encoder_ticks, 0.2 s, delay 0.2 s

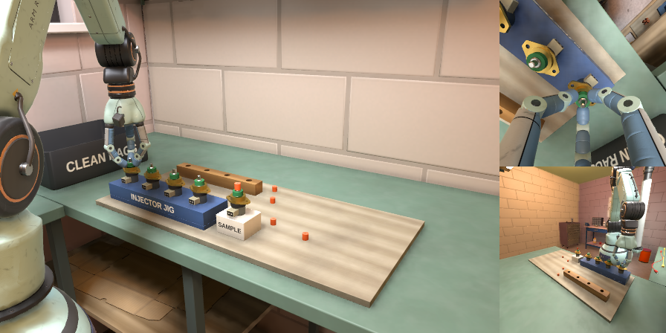R joints -49 20 110 -9 45 -66, 285 341 105, 0 0 -100, -52 85 0, 15, tips 0 -15 147, 14 8 147, -13 8 146. Torso joints 268. Base. Camera -40 -561 398, 57 76 -33, 79 -61 -2
1487,2272,3302,1946,2563,1295,15,0,-15,147,14,8,147,-13,8,146,268,0,0,2048

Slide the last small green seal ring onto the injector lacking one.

1491,2290,3305,1943,2543,1296,1,0,-8,144,6,2,143,-6,4,143,268,0,0,2048
